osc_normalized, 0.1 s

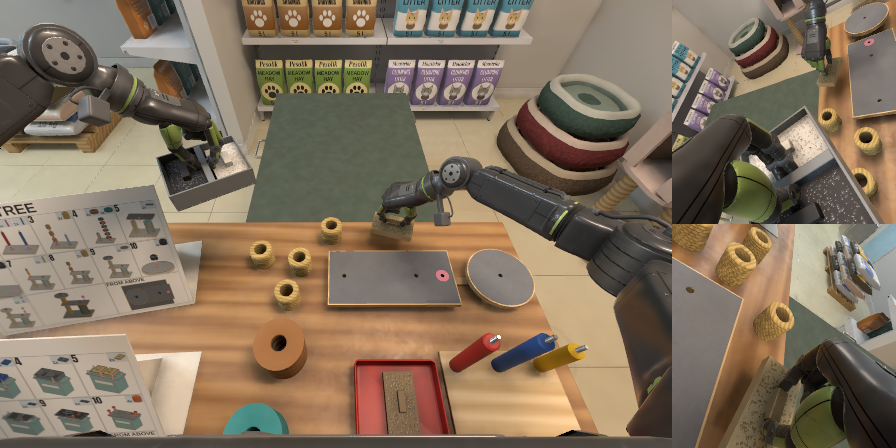R 563 -150 95, 10 -3 -99, 29 96 0, 19, tips 15 23 124, 15 69 125, 6 45 64, -10 42 57, -22 42 51. L 515 245 331, -1 1 -100, -50 87 1, 7, tips 15 -35 124, 23 -57 125, 7 -57 125, -10 -43 56, -22 -42 51. Base. Head 0 52. Camera 100 0 680, 61 0 -79, 0 -100 0

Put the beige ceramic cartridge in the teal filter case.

[-0.010, 0.056, 0.071, -0.006, -0.001, -0.102, 0.92, 0.000, 0.000, 0.000, 0.000, 0.000, 0.000, 0.000, 0.000, 0.000, 0.000, 0.000, 0.000, 0.000, 0.000, 0.000, 0.000, 0.000, 0.000, 0.000, 0.000, 0.000, 1.00, 0.000, 0.000, 0.000, 0.000, 0.000, 0.000, 0.000, 0.000, 0.000, 0.000, 0.000, 0.000, 0.000, 0.000, 0.000, 0.000, 0.000, 0.000, 0.000, 0.000]
